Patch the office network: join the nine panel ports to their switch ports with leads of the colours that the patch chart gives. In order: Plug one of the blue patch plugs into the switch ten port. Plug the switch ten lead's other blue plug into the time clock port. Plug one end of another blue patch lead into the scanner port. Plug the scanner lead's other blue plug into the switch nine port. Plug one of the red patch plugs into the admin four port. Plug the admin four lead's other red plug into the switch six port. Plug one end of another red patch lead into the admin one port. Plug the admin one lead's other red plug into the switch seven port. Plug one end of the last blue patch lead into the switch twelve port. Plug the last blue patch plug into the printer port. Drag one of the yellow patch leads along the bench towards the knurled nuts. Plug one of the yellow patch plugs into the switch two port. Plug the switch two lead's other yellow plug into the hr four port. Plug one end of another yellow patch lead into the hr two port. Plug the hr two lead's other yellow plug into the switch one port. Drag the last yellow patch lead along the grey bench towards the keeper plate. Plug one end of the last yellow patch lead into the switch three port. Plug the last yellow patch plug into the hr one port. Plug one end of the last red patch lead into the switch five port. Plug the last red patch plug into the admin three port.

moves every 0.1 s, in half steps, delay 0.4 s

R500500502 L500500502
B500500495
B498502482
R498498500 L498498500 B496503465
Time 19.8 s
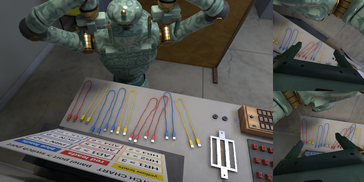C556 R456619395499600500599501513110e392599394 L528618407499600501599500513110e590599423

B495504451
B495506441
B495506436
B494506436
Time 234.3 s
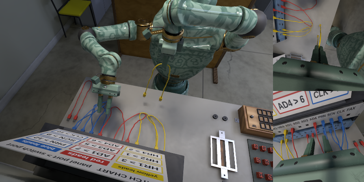C556 R463658326483564425403500522027e433632428 L526621364494600502522500598003e599584376

hold
hold
hold
hold
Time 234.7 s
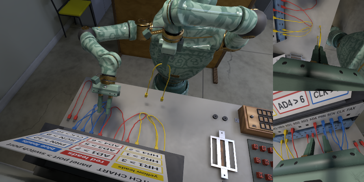C556 R463658326483564425403500522027e433632428 L526621364494600502522500598003e599584376

hold
hold
hold
hold
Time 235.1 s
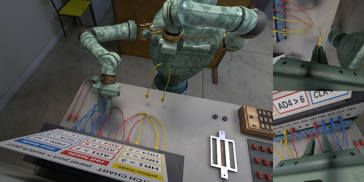C556 R463658326483564425403500522027e433632428 L526621364494600502522500598003e599584376

hold
hold
hold
hold
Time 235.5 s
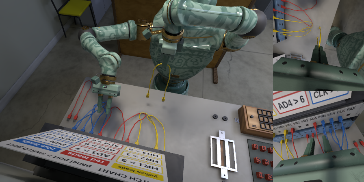C556 R463658326483564425403500522027e433632428 L526621364494600502522500598003e599584376

hold
L504500501
L508500498
L515498494
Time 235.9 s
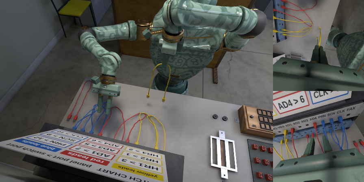C556 R463658326483564425403500522027e433632428 L526621364494600502522500598003e599584376

L525498492
L536500488
L544500484
L553500480
L560502474
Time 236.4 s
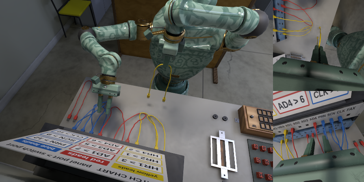C556 R463658326483564425403500522027e433632428 L528621363494600501522500598003e601584375

L564502465
L563502455
L562502447
L556504440
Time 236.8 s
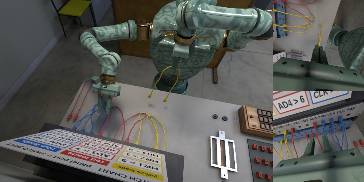C556 R463658326483564425403500522027e433632428 L537622359494600501522500598003e611584372

L544504434
L535504430500502498500
L525504431
L516504435
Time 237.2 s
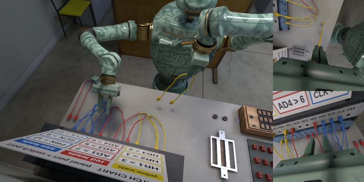C556 R463658326483564425403500522027e433632428 L551622349494600501522500598003e623585369

L507502439
L500502445
L496502456
L496502464
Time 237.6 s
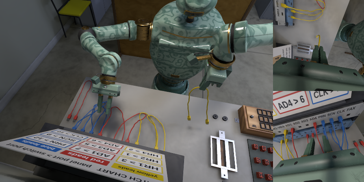C556 R463658326483564425403500522027e433632428 L559624334495600502523499597003e624587367

L496500474
L498500482
L498500490500498500500
L499504496
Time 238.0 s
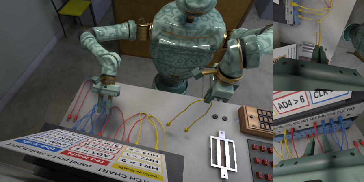C556 R463658326483564425403500522027e433632428 L560624321495600502523499597003e617590365

L500530500500500500500
L501560504
L505580511
L507584523
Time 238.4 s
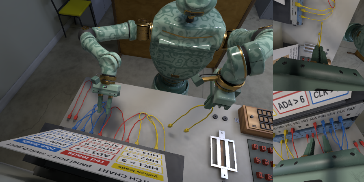C556 R463658326483564425403500522027e433632428 L559625317495600501522500597003e612592364

L510576545
L515564564
L518558572
L517560572500502500500
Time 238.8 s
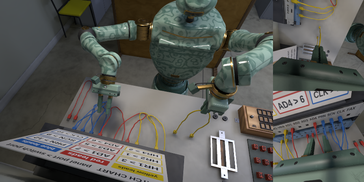C556 R463658326483564425403500522027e433632428 L559637317495600501522500598003e619596360

L516560570
L517558572
L517558572
L517560572
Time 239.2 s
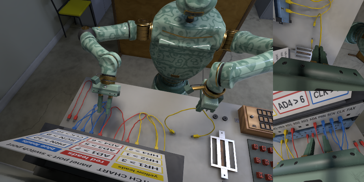C556 R463657326483564425403500522027e433632428 L562652330495600501522500598003e633601357

L516560570
L516560570
L514556562
L511550549
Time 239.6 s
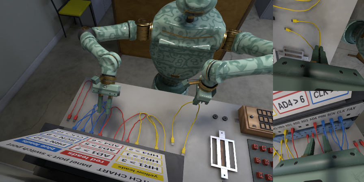C556 R463658326483564425403500522027e433632428 L566666345495600501523501597003e641607356

L507532529
hold
hold
hold
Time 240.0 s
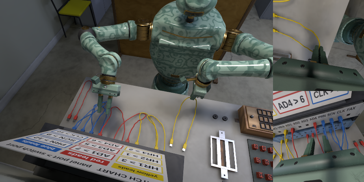C556 R463658326483564425403500522027e433632428 L569679360495600501523500597003e644613354

hold
L502500500
hold
L502500500
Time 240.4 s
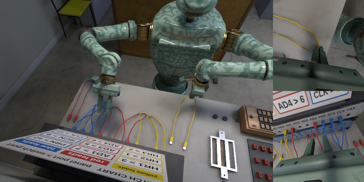C556 R463657326483564425403500522027e433632428 L570683364495600502523499597003e644615353

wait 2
L504520516e494500499
L507544529e492516494
L508552533
L507552531
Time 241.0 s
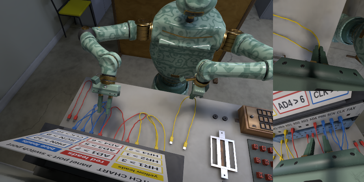C556 R463658326483564425403500522027e433632428 L570683364495600502523499597003e645615353

L507552531
L506548527
L504536518
L502524510498500500523
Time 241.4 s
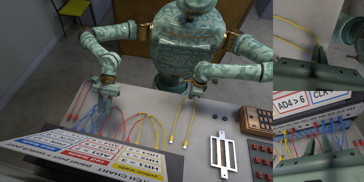C556 R463658326483564425403500522027e433632428 L571691368495600502523499597003e643618352

L501512504
L500504502500500500500
hold
L500494502
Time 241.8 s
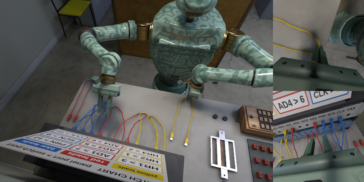C556 R463658326483564425403500522027e433632428 L573701374495600502523499597003e641624350

L500466502
L500432500
L502410498500494502500
L503404493501488504500
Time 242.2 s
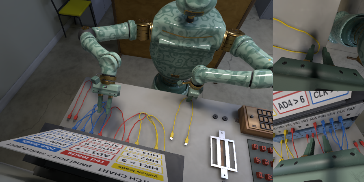C556 R463657326483564425403500522027e433632428 L573703374495600501522500597026e641625349

L505424487501478506500
L505454478502470508500
L504472474500466510500
L504480474500464510500
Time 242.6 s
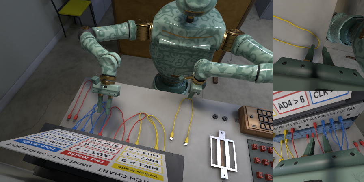C556 R463658326483564425403500522027e433632428 L573690374494600501521500598026e644618352

L507484476498464511500
L506486474498466511500e530498514
L506484474498466511500e528496514
L506484474496464511500e523504511
